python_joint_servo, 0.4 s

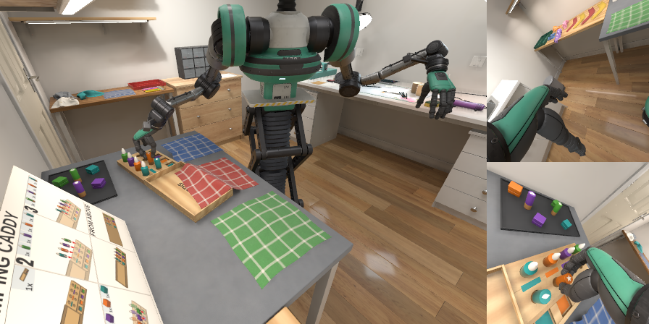R joints -45 11 47 126 3 -89 78, 85 -568 66, -5 3 -100, -30 -95 -1, 14, tips 15 30 124, 23 58 125, 6 60 125, -10 43 56, -22 42 51. L joints -26 28 65 121 75 -97 -41, 240 502 222, 0 0 -100, -94 34 0, 96, tips 15 12 123, 21 -106 124, 4 -106 125, -13 -107 122, -28 -104 102. Torso joints 331. Base. Camera 940 -320 512, -84 14 -52, 18 98 -2
right.servo_j([-0.778, 0.195, 0.816, 2.193, 0.046, -1.556, 1.354])
right.gripper.move(0.014)
right.move_thumb(0.015, 0.030, 0.124)
right.move_index(0.023, 0.058, 0.125)
right.move_middle(0.006, 0.060, 0.125)
right.move_ring(-0.010, 0.043, 0.056)
right.move_little(-0.022, 0.042, 0.051)
left.servo_j([-0.460, 0.494, 1.140, 2.113, 1.316, -1.696, -0.719])
left.gripper.move(0.096)
left.move_thumb(0.015, 0.012, 0.123)
left.move_index(0.021, -0.106, 0.124)
left.move_middle(0.004, -0.106, 0.125)
left.move_ring(-0.013, -0.107, 0.122)
left.move_little(-0.028, -0.104, 0.102)
torso.move(0.331)
base.move(0.000, 0.000, 0.000)

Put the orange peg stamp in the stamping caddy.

right.servo_j([-0.775, 0.193, 0.809, 2.183, 0.039, -1.545, 1.357])
right.gripper.move(0.000)
right.move_thumb(0.015, 0.046, 0.119)
right.move_index(0.022, 0.052, 0.123)
right.move_middle(0.006, 0.050, 0.120)
right.move_little(-0.021, 0.041, 0.052)
